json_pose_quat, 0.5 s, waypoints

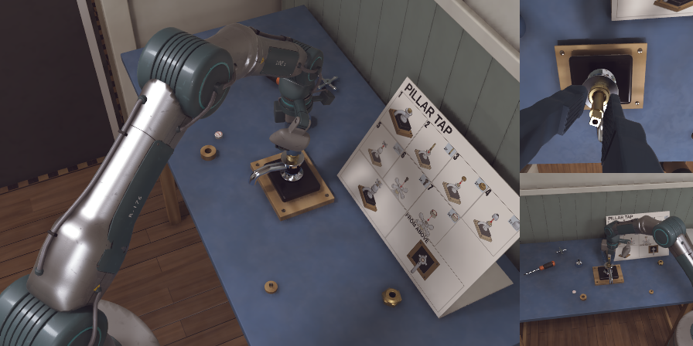R 684 132 962, 0 0 -100, -64 -77 0, 24. Base. Camera -28 -489 2000, 45 46 -77, 71 -71 -1
{"arm": {"position": [0.684, 0.132, 0.962], "rotation": [0.002, -0.940, 0.341, 0.002], "gripper": 0.024}, "base": [0.000, 0.000, 0.000]}

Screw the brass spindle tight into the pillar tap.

{"arm": {"position": [0.689, 0.132, 0.962], "rotation": [-0.002, -0.999, 0.037, 0.001]}}
